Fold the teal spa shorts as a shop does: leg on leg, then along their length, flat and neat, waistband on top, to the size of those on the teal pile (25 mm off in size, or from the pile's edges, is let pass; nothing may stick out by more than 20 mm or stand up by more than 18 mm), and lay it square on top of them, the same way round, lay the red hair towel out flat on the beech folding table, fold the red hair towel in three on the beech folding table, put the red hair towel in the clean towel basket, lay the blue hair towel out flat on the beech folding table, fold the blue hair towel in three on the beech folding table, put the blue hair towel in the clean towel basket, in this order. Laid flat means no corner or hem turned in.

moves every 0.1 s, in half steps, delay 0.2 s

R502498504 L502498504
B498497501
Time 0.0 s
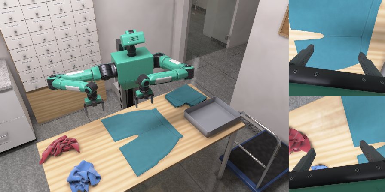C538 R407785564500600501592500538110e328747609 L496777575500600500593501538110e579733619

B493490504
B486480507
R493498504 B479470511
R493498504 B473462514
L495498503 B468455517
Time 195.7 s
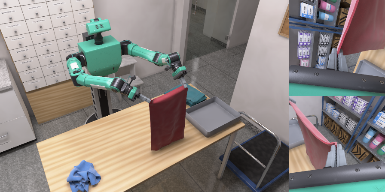C538 R507722516589540478493464407002e383720581 L563721551533560427464579549003e528734671

R473534546503484501500 L474534541507500505500
R469536548503482501500 L472536545508502507500
R467542552504484503500 L469542548507504505500
R464546556502486504500 L468546554507504505500
R463552558499486503500 L465552557506504506500
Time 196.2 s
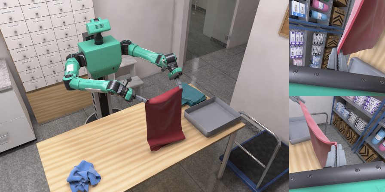C538 R500730526590542490506465406002e370725576 L557730560529565430461575553003e535743679

R462556561497484504500 L464556560506504506500
R462560561497484504500 L463562558506504503500e516554543
R462562561496486505500 L463562558506504503500e514552543
R461562559496486505500 L463564558506504503500
R463564558495486503500e461524498 L465564557506504503500
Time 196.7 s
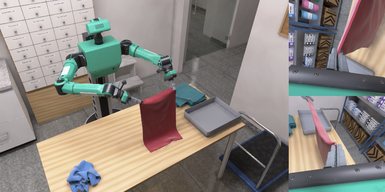C538 R491744541590544501519465408002e355733573 L548744575525569432460571558003e542756692

R463564558493488504500e463522499 L465564557504504503500
R463564558491488505500 L465564557504504503500
R464564560491486505500 L465564557504506503500
R465564557491486505500 L464566556505506502500
R465566557490488503500 L464566556505504502500
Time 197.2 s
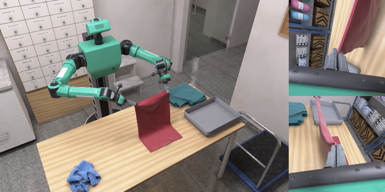C538 R481762556588548508530461413002e342739573 L539762590521572434460568562003e545768706

R465566557490488503500 L464564556504504503500
R463566558488488504500 L465564557501506502500
R463564558488490504500 L465564557
R464564560488490504500e480506504 L463564558503506501500
R463564558487488505500 L463564558503506501500
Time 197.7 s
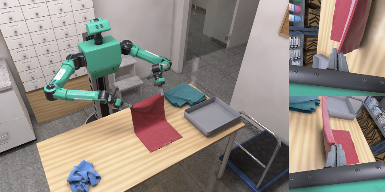C538 R472779571585551513540454421002e333745574 L530779604517574435462566565003e547776722

R462564561482484505500 L463564558502506499500
R462568564480484504500 L461566559501508497500e492526566
R462566561477482503500 L462566561501510497500e489522565
R462564561475480504500 L462566561502508499500e491512564
R462564561472478503500 L461564559502508499500
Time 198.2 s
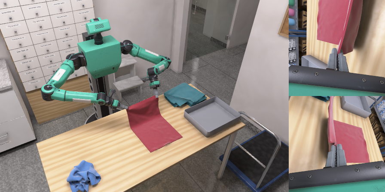C538 R463797587581556515550445433002e327747575 L521797620514574434466566567003e546782739

R464564560471478504500 L462564557501510497500
R465564557472478503500 L466562555503510496500
R468560551474478503500 L468558551503508496500
R472556545474480503500 L472554545500508496500
R476550540476482502500 L475550538500508496500
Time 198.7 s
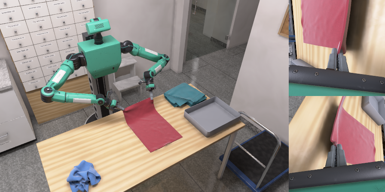C538 R453814602577562516563433460002e324753577 L511814635511574434473566570003e543783756

R479544534479484502500 L479544532500508496500
R480540531481484503500 L481540528500506496500
R485534526483486502500e505516502 L485534526500506496500
R485530524484488500500e504516503 L487530523500506496500
R487526518485490501500 L487526518500506496500
